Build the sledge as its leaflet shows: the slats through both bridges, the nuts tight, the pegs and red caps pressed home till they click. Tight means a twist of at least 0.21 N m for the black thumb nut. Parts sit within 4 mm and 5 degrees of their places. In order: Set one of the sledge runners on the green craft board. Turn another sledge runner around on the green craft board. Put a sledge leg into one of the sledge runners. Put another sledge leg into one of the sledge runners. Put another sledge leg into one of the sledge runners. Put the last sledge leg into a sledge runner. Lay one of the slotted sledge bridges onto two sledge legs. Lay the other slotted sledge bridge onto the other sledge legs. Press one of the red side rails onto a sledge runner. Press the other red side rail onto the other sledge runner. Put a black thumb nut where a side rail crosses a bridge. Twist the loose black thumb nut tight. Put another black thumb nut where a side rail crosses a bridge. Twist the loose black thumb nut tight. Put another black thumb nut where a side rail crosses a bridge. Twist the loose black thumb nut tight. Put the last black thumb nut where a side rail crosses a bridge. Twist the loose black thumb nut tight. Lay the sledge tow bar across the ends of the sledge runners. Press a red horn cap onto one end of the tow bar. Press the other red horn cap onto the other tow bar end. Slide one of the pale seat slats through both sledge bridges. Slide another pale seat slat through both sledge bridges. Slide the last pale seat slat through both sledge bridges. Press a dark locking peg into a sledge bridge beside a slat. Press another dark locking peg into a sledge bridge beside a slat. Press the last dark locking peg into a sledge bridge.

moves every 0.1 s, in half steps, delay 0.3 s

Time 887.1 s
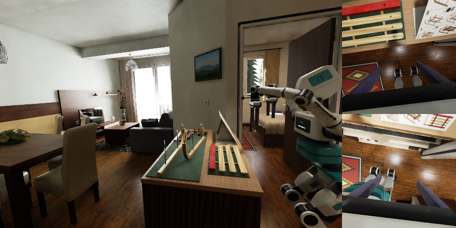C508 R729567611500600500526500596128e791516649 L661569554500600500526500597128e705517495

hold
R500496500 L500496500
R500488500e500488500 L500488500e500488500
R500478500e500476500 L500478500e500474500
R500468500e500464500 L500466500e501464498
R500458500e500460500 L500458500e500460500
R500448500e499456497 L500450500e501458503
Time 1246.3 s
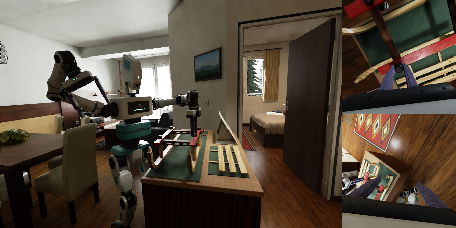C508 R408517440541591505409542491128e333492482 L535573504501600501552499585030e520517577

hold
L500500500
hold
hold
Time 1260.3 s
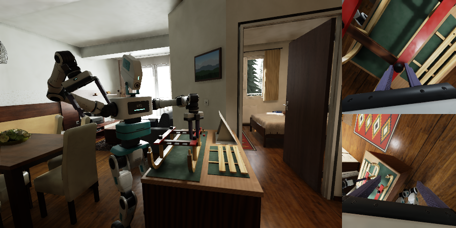C508 R408517440541591505409542491128e333492482 L535578505500600500575500566041e522520578

L500500500500390500500
L500500500500390500500
L500500500500392500500
L500500500500392500500
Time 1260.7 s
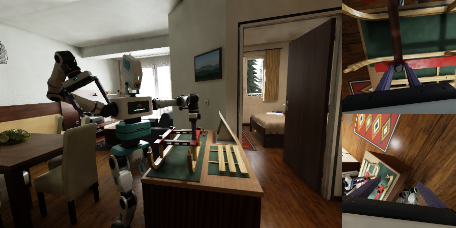C508 R408517440541591505409542491128e333492482 L535578505501600500512500599041e522520578

L500498500500398500500
L500498500500416500500
L500500500500440500500
L500502500500470500500
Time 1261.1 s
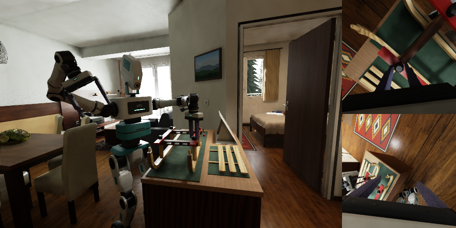C508 R408517440541591505409542491128e333492482 L535578505501600500434500575041e522520578

hold
L500500500
hold
L500500500500500500460
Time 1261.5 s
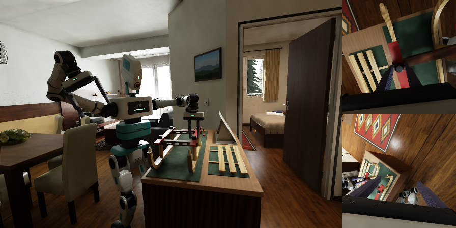C508 R408517440541591505409542491128e333492482 L535578505501600500407501538041e522520578

hold
hold
hold
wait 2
L503500499500510500500
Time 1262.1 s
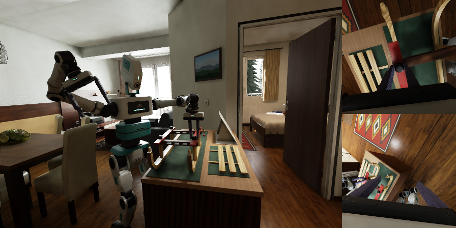C508 R408517440541591505409542491128e333492482 L535578505500600500407500538030e522520578

L503500499500536500500
L503500499500564500500
L503500499500588500500
L502500501500604500500
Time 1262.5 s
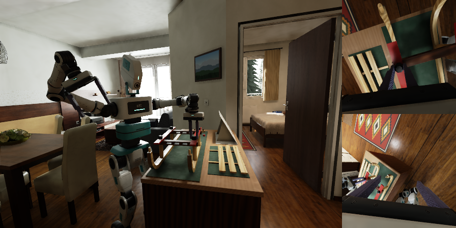C508 R408517440541591505409542491128e333492482 L535578505500600500413500549030e521520578

L502500501500610500500
L502500501500610500500
L502498501500608500500
L502498501500608500500
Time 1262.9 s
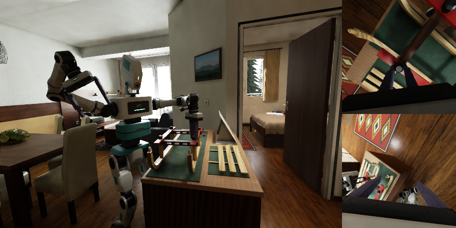C508 R408517440541591505409542491128e333492482 L535578505500600500459500591030e522520578

L502498501500610500500
L502498501500610500500
L502498501500608500500
L502498501500608500500
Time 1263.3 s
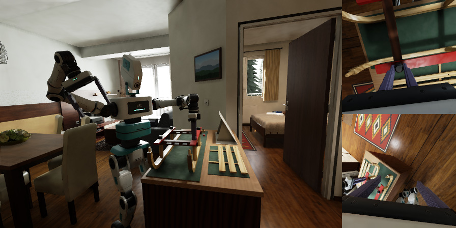C508 R408517440541591505409542491128e333492482 L535578505500600500540500592030e522520578

L502498501500610500500
L502498501501610498500
L502498501501608498500
L502498501500608500500
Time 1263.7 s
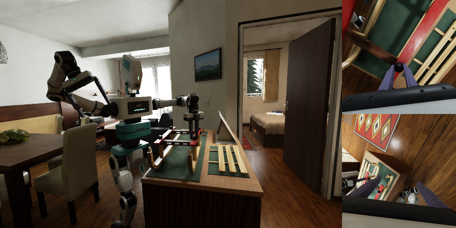C508 R408517440541591505409542491128e333492482 L535578504500600500598500522030e522520578

L502498501501608498500
L504498501501608498500
L504498501500610500500
L504498501501610498500
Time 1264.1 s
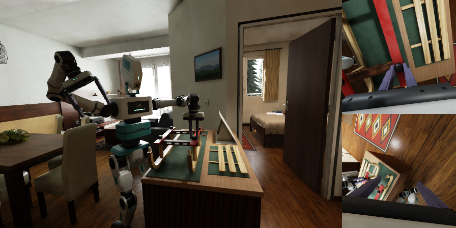C508 R408517440541591505409542491128e333492482 L535578504500600500587500451030e522520578

L504498501501608498500
L504498501500608500500
L504498501501610498500
L504498501499610497500
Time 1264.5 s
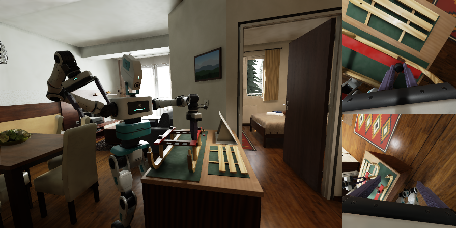C508 R408517440541591505409542491128e333492482 L535578505500600500512500401030e522520578

L504498499500608500500
L504498499500602500500
L503498499498584499500
L503498499498560499500
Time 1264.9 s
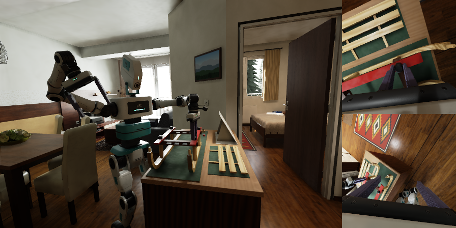C508 R408517440541591505409542491128e333492482 L535579505500600500443500418030e522520578

L503498499498530499500
hold
hold
L503498499498500499511
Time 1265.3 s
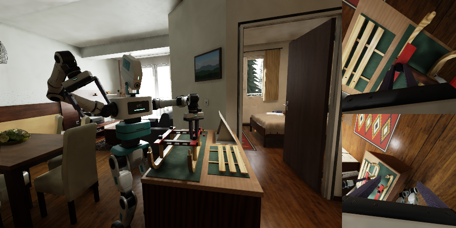C508 R408517440541591505409542491128e333492482 L535579505500600500408500461030e522520578

hold
hold
hold
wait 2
L500500500500498500500
